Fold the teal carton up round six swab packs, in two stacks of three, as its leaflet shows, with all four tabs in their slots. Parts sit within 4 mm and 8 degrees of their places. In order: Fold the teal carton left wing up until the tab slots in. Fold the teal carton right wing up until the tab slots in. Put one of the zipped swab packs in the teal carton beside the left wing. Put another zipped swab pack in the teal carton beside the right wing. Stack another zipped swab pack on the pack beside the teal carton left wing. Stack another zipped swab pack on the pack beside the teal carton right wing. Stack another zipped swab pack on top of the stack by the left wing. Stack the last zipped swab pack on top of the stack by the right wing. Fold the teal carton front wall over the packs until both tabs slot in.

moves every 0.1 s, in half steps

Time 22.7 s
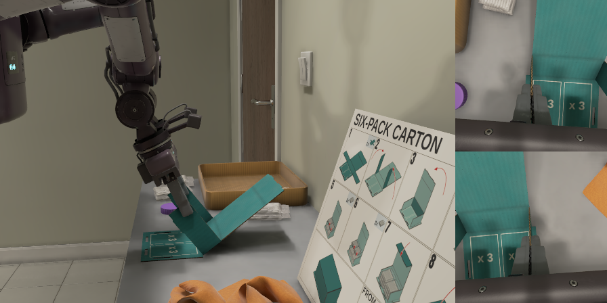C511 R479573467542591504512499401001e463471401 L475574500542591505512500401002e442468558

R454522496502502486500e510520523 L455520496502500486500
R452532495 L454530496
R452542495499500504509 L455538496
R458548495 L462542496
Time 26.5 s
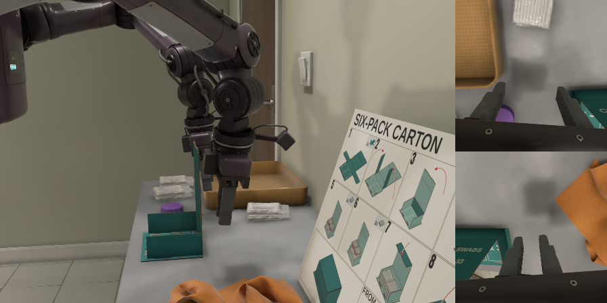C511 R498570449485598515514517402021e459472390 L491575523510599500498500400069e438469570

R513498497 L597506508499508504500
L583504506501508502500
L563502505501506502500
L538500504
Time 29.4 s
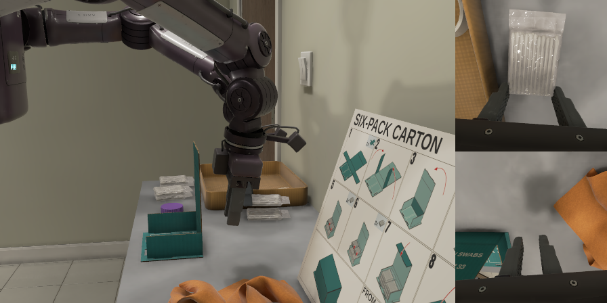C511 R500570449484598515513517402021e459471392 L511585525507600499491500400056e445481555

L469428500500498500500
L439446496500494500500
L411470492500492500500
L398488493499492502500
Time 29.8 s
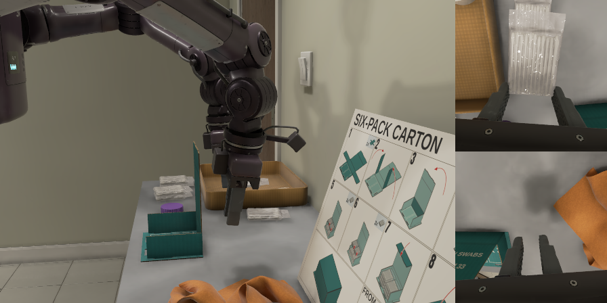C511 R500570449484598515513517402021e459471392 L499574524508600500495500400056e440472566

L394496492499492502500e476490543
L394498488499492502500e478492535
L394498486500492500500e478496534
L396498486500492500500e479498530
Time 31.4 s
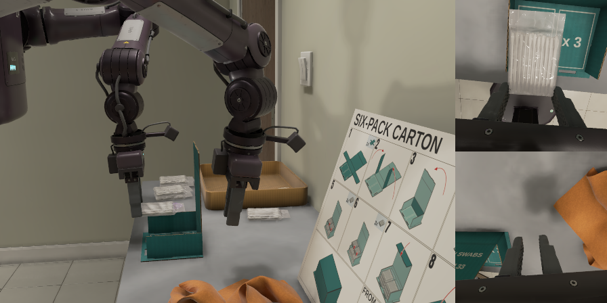C511 R500570449484598515513517402021e460472392 L452578488507600500513500401056e445477554

hold
L501522502
L504542501501502498500
L501552502
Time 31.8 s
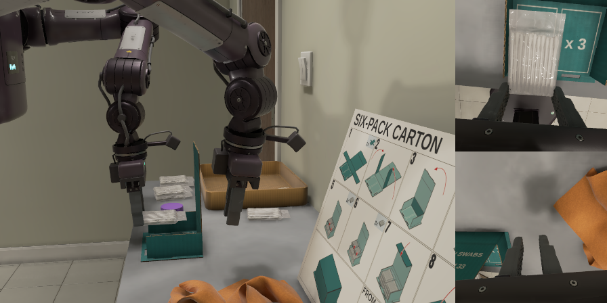C511 R500570449484598515513517402021e459472392 L453585488507600501512500401056e446480553

L499552502
L499542502
L499528502500500500510
L498514501500500500508
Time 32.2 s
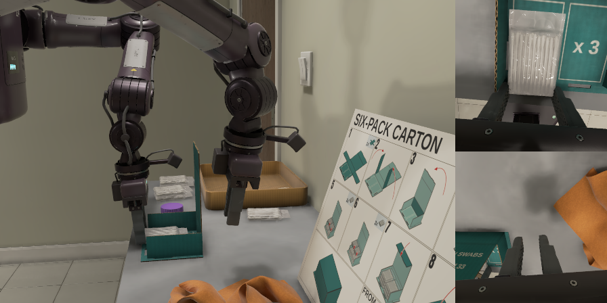C511 R500570449484598515513517402021e459471392 L453593489507600501512500401056e446486551

hold
hold
hold
hold
L496498501
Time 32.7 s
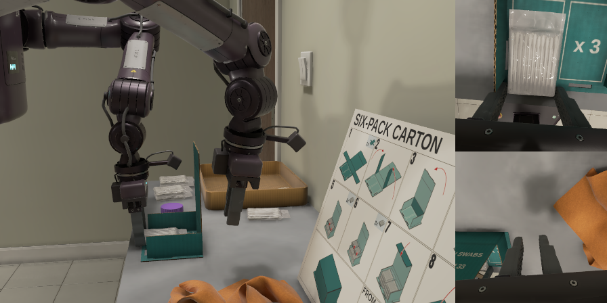C511 R500570449484598515513517402021e459471392 L453594489507600501512500401064e446486551

L482498499
L471498494
L479498480
L492498467
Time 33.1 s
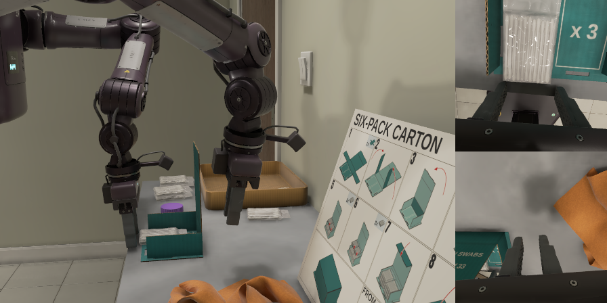C511 R500570449484598515513517402021e459471392 L449593486507600501512500401064e446487549

L502500463
L509500467500502500500
L519498482
L525498499e501494496
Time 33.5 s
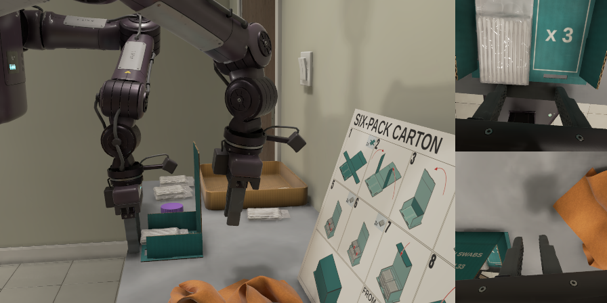C511 R500570448484598515513517402021e460471392 L452593479507600501511500401064e447488543

L521498506e501490498
L515498504
L508498502
hold
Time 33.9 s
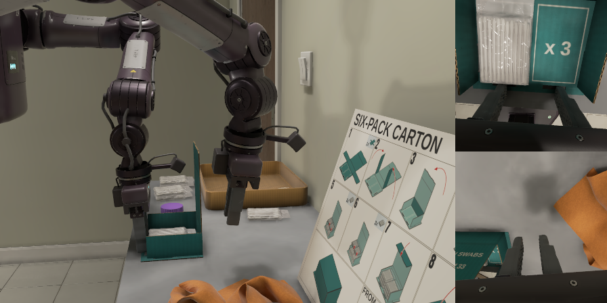C511 R500570449484598515513517402021e460471392 L456593480507600501511500401064e447486543

hold
hold
L484482504
L475462510
L475442531
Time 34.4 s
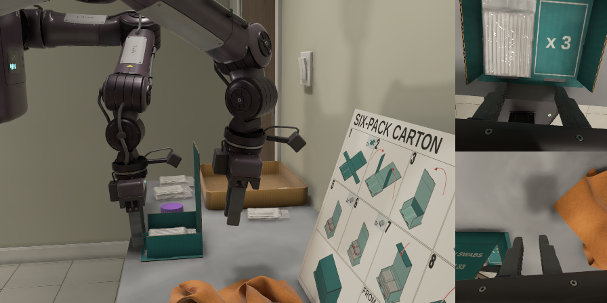C511 R500570449484598515513517402021e460471392 L453589481507600501511500401064e447484545

L480432552
L492442576500502500500
L504460590500504500500
L514480599499506502500
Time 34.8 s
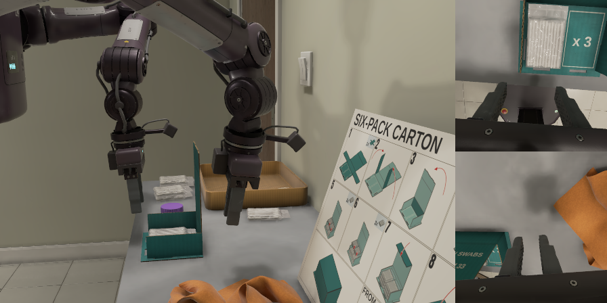C511 R500570449484598515513517402021e460471392 L452577496508600500510500401064e442475562

L525494600499506502500
L539498592502508501500e461484566
L554500583502508501500e469488545
L574500562500508500500e484494522
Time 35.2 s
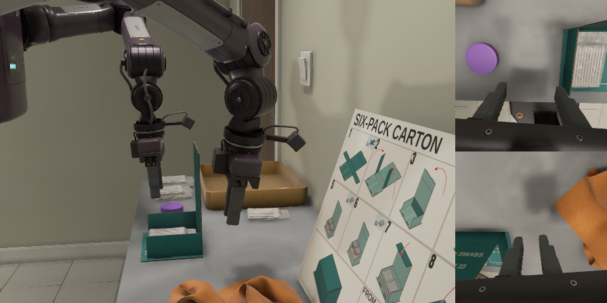C511 R500570449484598515513517402021e460471392 L461576517507600500504500400064e434472578

L590500541501508498500e501496498
L599498523501508498500
L603496509500506500500
L602498505500506500500
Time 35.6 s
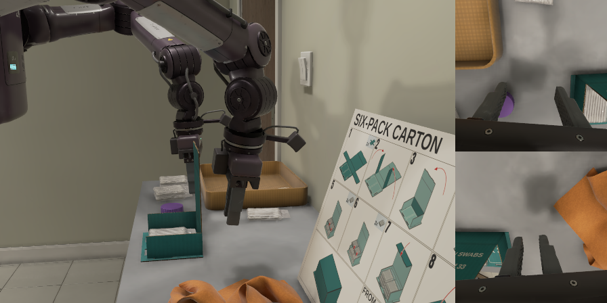C511 R500570449484598515513517402021e459471392 L483576523507600500498500400064e436472574

L600500506501506498500
L595498507501506498500
L590498506501506498500
L573498505501506498500
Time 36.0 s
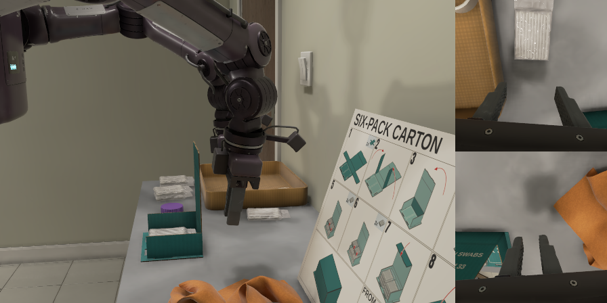C511 R500570449484598515513517402021e459471392 L505577524506600499493500400064e443475561

L551498503
L524498502
hold
hold
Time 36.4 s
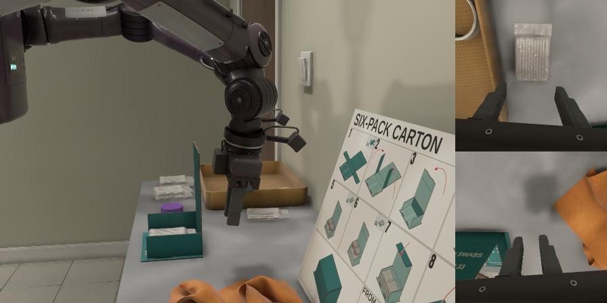C511 R500570449484598515513517402021e459471392 L512577525507600500492500400064e445477555

hold
L498498501
L496510499500498500500
L494532498500492500500
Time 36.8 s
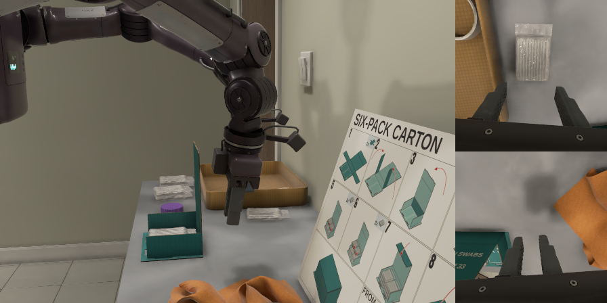C511 R500570449484598515513517402021e459471392 L512577525507600500492500400064e445477555

L492550500500490500500
L492558500500492500500
L494554500
L496546501
